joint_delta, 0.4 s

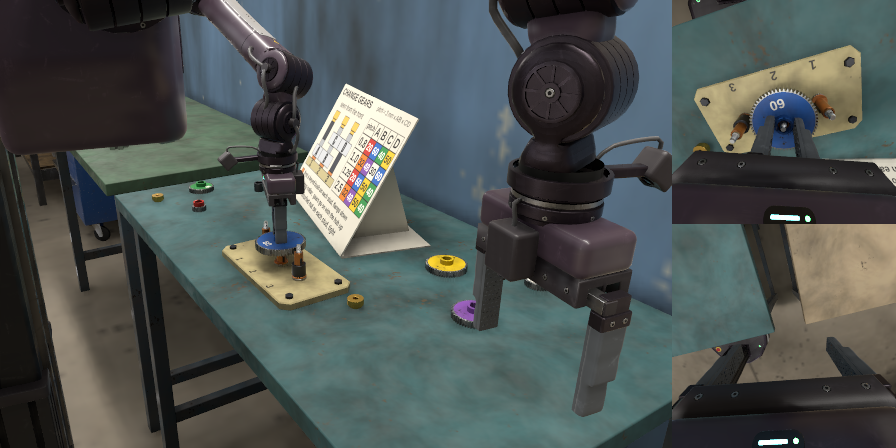R joints 9 112 -26 121 -66 10 117, 331 -438 1090, 0 0 -100, 0 -100 0, 110. L joints 85 55 -121 121 -60 -20 -39, 327 216 936, 0 0 -100, 18 98 0, 25. Torso joints 881. Base. Camera 32 -747 1362, 36 85 -38, 92 -39 0

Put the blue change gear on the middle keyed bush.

R500500500500500500500500 L481492495481519491487475 B500500500
